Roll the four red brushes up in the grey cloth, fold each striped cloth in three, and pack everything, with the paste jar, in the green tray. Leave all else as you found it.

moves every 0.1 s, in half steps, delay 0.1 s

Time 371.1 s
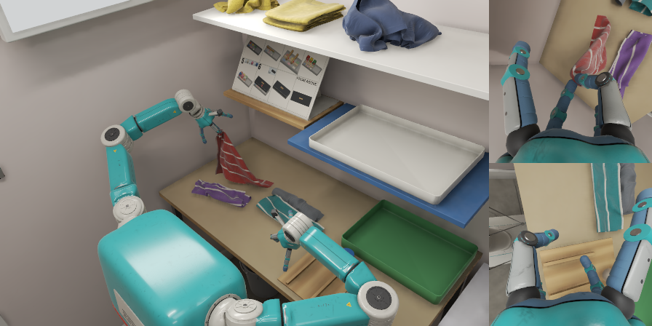C536 R517749485487582556598519495050t500468623i596500608m500532623r407500611e564714395 L455708609547581535549509413000t500518622i575500622m500505622r425500622e368686560

R502490493513490502500 L503428480493492487500
R500488492513490502500 L502428479493494487500
R500490492510490502500 L503428477495496489500
R500490494510488502500 L503430477495496489500
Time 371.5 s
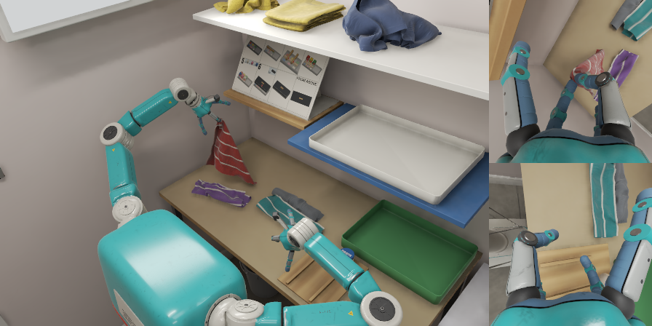C536 R517747484482576562598520504050t500468623i596500608m500532623r407500611e564716389 L456692605552578534554500416000t500518622i575500622m500505622r425500622e370683559

R502490493511488500500 L503430477493496490500
R500490492513490502500 L502428476493496490500
R500490492513490502500 L503430475492496489500
R502488493511490500500 L505438465492496489500e507476490
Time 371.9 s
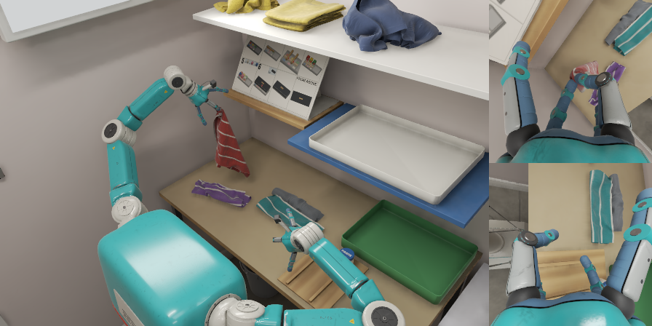C536 R517745483476571566597520514050t500468623i596500608m500532623r407500611e564717383 L457677600557576531556491418000t500518622i575500622m500505622r425500622e373679558

R502490493511490500500 L507446455492496491500
R499490493511490503500 L510458444490500493500
R500490492510490502500 L513474435490502496500
R502490493511488500500 L514484431489502497500
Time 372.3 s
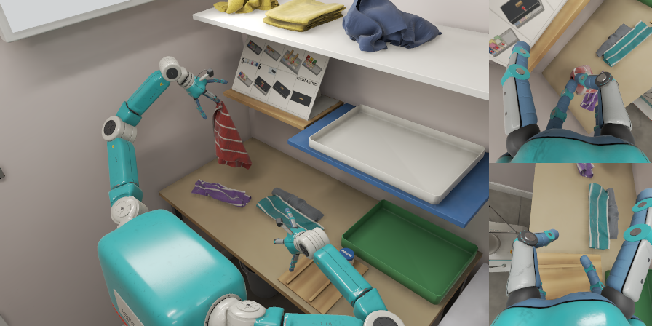C536 R518744482470565570595519524050t500468623i596500608m500532623r407500611e563718378 L460667589562574527557482420000t500518622i575500622m500505622r425500622e374675556

R502490493513488502500 L513488430489502497500
R502490493513490502500 L513490430489502497500
R500490494511490500500 L513490430489502497500
R500490494511490500500 L513490430489502497500
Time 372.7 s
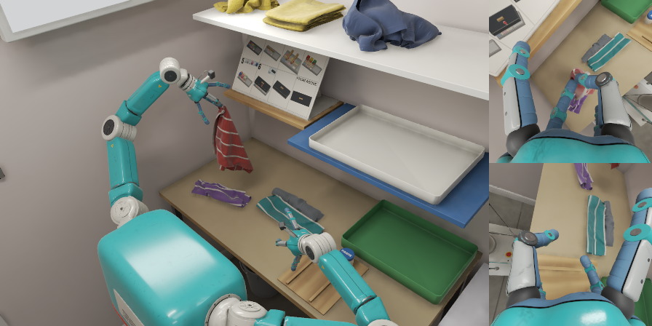C536 R518742480463558573593517533050t500468623i596500608m500532623r407500611e562720374 L463665574564574520555474421000t500518622i575500622m500505622r425500622e374673555

R502490493511490500500 L513490430490502498500
R500490492511490500500 L514490428490504498500
R502488493513490502500 L514490428489504497500
R502490493511490503500e496508487 L515494430489502497500e507486493
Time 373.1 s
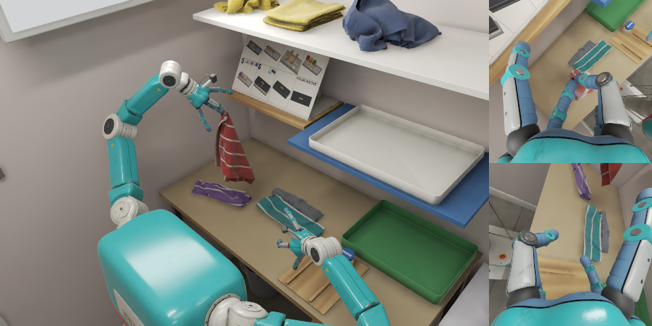C536 R518740479457552574590514542050t500468623i596500608m500532623r407500611e561722370 L466664558565575513553467422000t500518622i575500622m500505622r425500622e377671554

R500490494510490502500 L517494431489502497500e509484492
R502490493511490500500 L520496431489504497500
R502490493511488500500 L521498433490504498500
R500490494511488500500 L524500433492502497500
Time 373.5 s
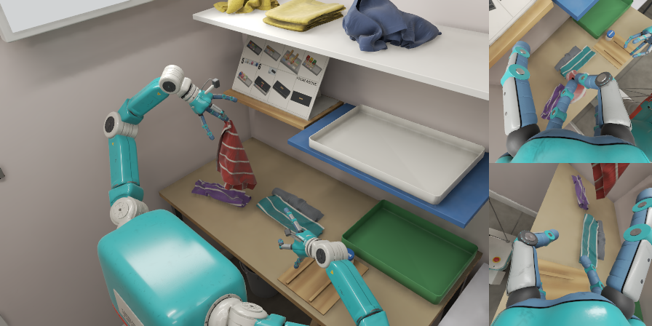C536 R519738478451545575586512550050t500468623i596500608m500532623r407500611e561725368 L471663543567574505551459424000t500518622i575500622m500505622r425500622e380668553

R499490493513490502500 L524502433492502497500
R500490492513490502500 L524502433490504496500
R502490493511490500500 L524502433490504496500
R500490494511490500500 L524502433492504497500
